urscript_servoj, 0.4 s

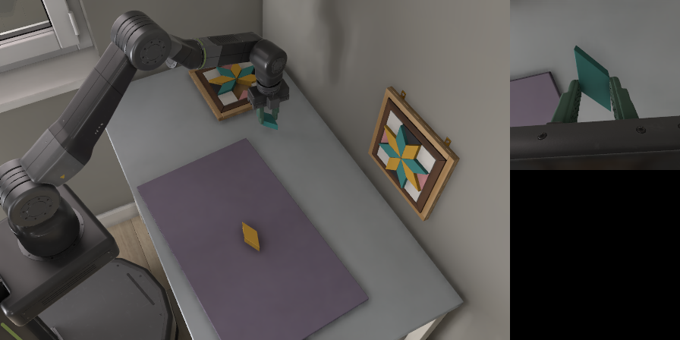R joints 3 63 49 0 68 -72, 731 -107 71, -1 -1 -100, 93 -36 0, 34. Torso joints 433. Base. Camera 1 -828 1169, 41 44 -80, 73 -69 0
servoj([0.0594, 1.0946, 0.8564, -0.0084, 1.1944, -1.2579])
rq_move(177)
set_torso([0.433])
set_base([0.000, 0.000, 0.0000])

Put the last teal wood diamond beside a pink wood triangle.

servoj([-0.1073, 1.2051, 0.6207, -0.0063, 1.3208, -1.1506])
rq_move(255)
set_base([0.000, 0.000, 0.0001])
